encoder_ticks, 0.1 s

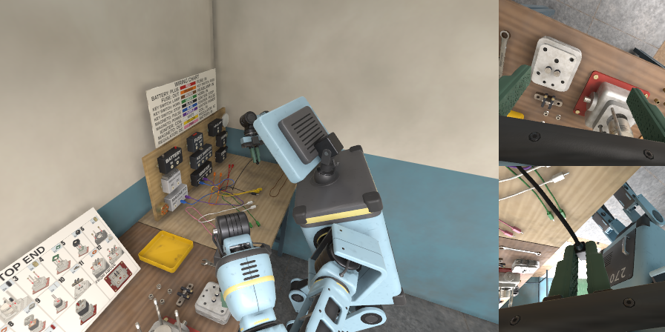R joints 129 69 -84 100 134 -106 -83, 398 -328 245, -33 47 -82, -81 -58 0, 11. L joints 130 75 -74 130 113 -110 60, 340 336 230, 0 0 -100, -1 100 0, 110. Torso joints 412. Base. Camera 225 748 870, 16 -84 -52, -98 -21 4
3512,2838,1095,3182,3575,841,1099,11,3531,2903,1203,3526,3328,800,2728,110,412,0,0,2048

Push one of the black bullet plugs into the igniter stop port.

3533,2861,1082,3170,3557,915,1215,0,3535,2902,1206,3525,3332,796,2729,110,409,0,0,2048
